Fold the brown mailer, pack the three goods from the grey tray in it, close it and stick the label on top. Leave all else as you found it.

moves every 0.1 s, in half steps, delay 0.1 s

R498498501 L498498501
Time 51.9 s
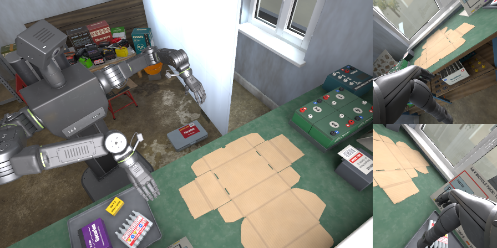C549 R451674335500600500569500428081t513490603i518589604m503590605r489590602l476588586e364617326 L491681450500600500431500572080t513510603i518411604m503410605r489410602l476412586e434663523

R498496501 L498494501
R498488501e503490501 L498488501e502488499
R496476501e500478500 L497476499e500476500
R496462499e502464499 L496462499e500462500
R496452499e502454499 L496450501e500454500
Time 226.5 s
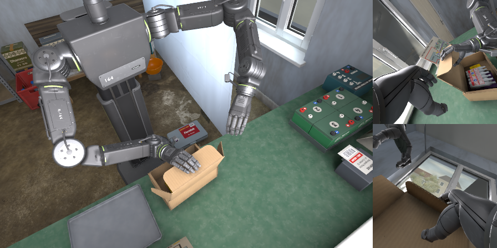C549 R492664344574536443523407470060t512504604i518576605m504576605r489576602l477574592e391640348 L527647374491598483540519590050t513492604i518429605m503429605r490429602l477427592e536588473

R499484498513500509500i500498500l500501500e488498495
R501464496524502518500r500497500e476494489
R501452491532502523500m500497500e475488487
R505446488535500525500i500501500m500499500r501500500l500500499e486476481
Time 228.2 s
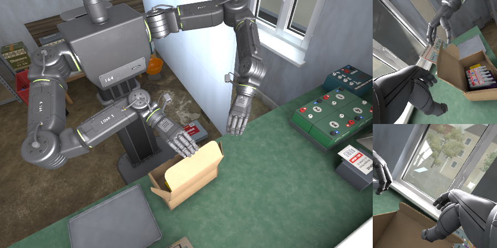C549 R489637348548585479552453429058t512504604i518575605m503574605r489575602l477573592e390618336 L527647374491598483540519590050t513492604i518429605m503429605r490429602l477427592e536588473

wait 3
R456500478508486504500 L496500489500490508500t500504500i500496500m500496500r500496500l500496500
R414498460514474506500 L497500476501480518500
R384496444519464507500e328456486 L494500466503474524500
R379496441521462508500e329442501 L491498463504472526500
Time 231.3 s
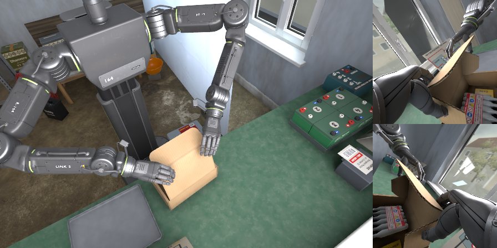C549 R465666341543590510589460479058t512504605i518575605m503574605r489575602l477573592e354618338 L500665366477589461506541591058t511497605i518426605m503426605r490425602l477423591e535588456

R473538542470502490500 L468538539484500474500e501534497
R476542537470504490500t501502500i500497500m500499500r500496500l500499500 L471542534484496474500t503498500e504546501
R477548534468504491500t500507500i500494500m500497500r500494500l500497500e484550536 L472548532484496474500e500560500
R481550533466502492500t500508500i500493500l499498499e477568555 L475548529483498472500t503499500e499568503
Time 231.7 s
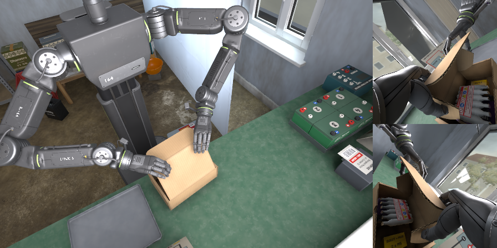C549 R461672347548587493586451487058t512504605i518576605m503574605r489573602l478571593e347631346 L495672372493587452514549586057t512495605i518425605m503426605r490425602l477423591e535593456

R484552528464496492500t501505500i500495500m500499500e479570561 L479550525482504468500i500501500e497572505
R484552524464492492500i500495500m500498500r500497500l499499498e480566565 L481548520482508468500e494570508
R490538516474494496500t501501500i501496501m500499500 L486534515487508477500t502499500i500502500e495548506
R494522506t501500500i501497501 L495516510e497522505
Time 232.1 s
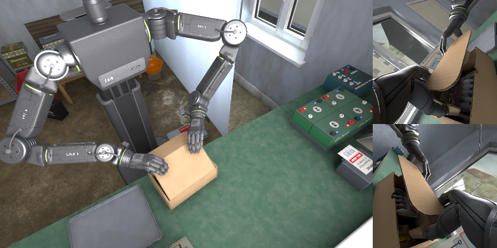C549 R458681351554581476583445501053t512507605i517573605m503571605r489568602l477569591e343642356 L492681376508581442526554580059t514496605i517424605m503426605r490425602l477423591e535605457

R485508492 L512504511e502512527
R475498479499500503500i500498500m500501500 L526496517t501498500e506508553
R478476469t501500500 L535472512i500502501e507498565
R491450463 L537446499t499498500e506490565
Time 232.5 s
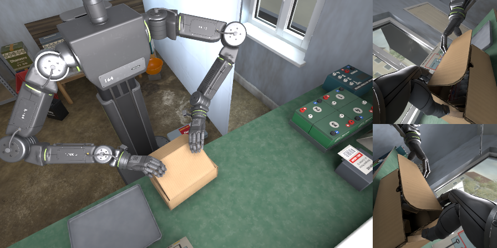C549 R455682349554580474583445503054t512506605i518574605m503571605r489567602l477568591e340643359 L495682378509580441528555579057t515496604i517426605m503426605r490425602l477423591e535609462

R504430459t500498500i500501500m500503500r500508500l500509500 L537428484t498500500i501500500e505480557
R508426460i500502500 L533424479t498501500i500499500e504474541
R509446474 L522446485e503480522
R503472489 L508472493
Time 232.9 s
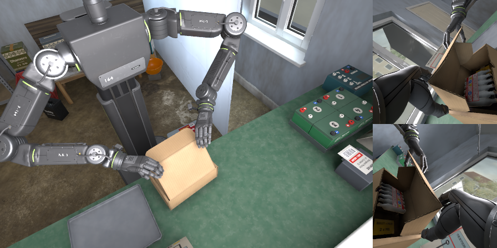C549 R456670342553580473584445503057t513505605i517574605m503574605r489574602l477577591e340633351 L501670376509580441528555579057t513495604i518426606m503426605r490425602l477423591e536606472

hold
L498496501
hold
hold
hold
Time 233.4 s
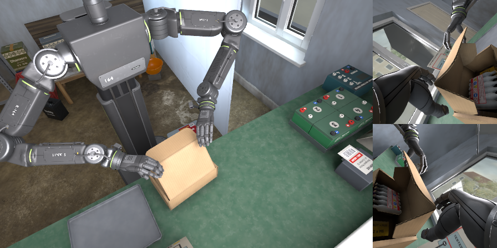C549 R456668342553580473584445503058t513504605i517575605m503574605r489575602l477577591e340631350 L502668375509580441528555579058t513496604i517425606m503426605r490425602l477423591e536604474

R501500502 L500500500
hold
R501500502 L500500500
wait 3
R501480504510510499500t500501500r500496500l500496501 L512502492515506500500
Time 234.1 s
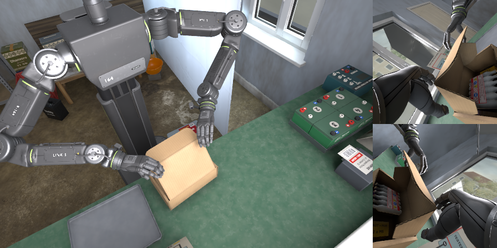C549 R457668342553580473584445503058t513504605i517575605m503574605r489575602l477577591e340631350 L502668375509580441528555579058t513496604i517425606m503426605r490425602l477423591e536604473

R502462508521522500500t500506500i500497500m500498500 L526504482529510499500
R504448511527528500500t500502500i500498500r500498500l500499500 L534504475538514501500
R504446511530530501500t500503500i500498500r500499500l500499500 L536502474540516500500
R504446511530530501500t501511499i500494500m500496500 L536502474540516500500
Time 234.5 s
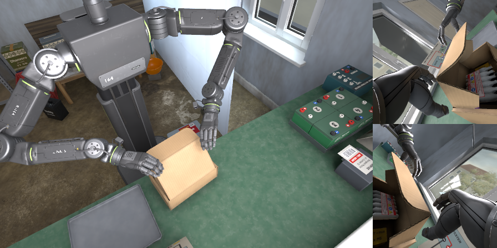C549 R457663343551583476583446489053t513508605i517573605m503573605r489572602l477574592e341631349 L506669372506588452532544584058t513496604i517425606m503425605r490425602l477423591e537598468

R504446513530530501500t500502500i500498500m500499500 L536502474542516500500
R505448515530530501500t500498500m500499500 L538502474542514500500
R505452517530530501500 L538502474542514500500e476454424
R511460522530532501500t500497500 L538502474542514500500e478480427
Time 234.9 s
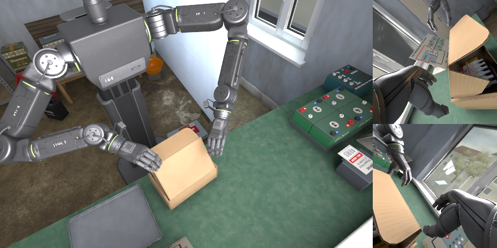C549 R458654345546587483579451463047t513511605i517570605m503571605r489571602l477573592e345631348 L512671368502597475541522588058t513496604i517425606m503425605r490425602l477423591e535586455

R518468530529532499500 L536504474542514500500e479502431
R529486546529530499500 L536508474542514500500e477516432
R537504560530528501500 L532510474537514499500e476532430
R539514557523524501500 L520514477529512499500
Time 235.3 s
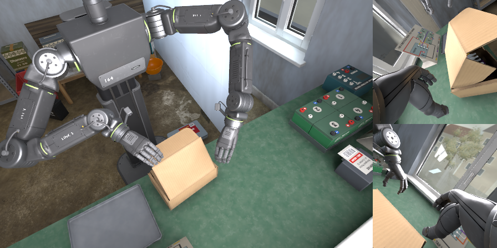C549 R461648350544590492569461440050t513509605i517571605m503571605r489571602l477573592e354637347 L519672364500600501550499587058t513496604i517425606m503425605r490425602l477423591e531585443

R534516548517518501500e571520501 L508520485521508500500
R531512547515512500500e564448457 L501522489515506500500
R529512546513510500500e575366416 L497522490512504498500e484534467
R520514531511512501500e576332414 L492528488510504499500e484542469
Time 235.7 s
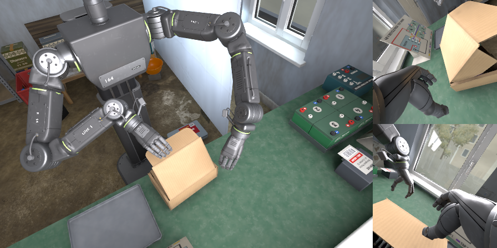C549 R468651360543590498561470427050t513509605i517571605m503571605r489571602l477573592e369640346 L522675361500599517555486582058t513496604i517425606m503425605r490425602l477423591e527590434

R508512512507510502500e551376447 L482546489e488554474
Re523436478 L469562489504502499500e486564481
L460570492e485568486
R496502501 L460568493e484568490
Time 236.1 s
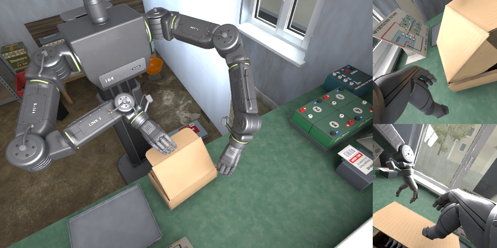C549 R471653364543591500557473422050t513509605i517571605m503571605r489571602l477573592e379619335 L520683358501597522557481580058t513496604i517425606m503425605r490425602l477423591e525599429

R499520498 L470552503e491546497
R501538497 L480534510
R498550501496500499500 L488514510
R495550506492500494500 L494504506
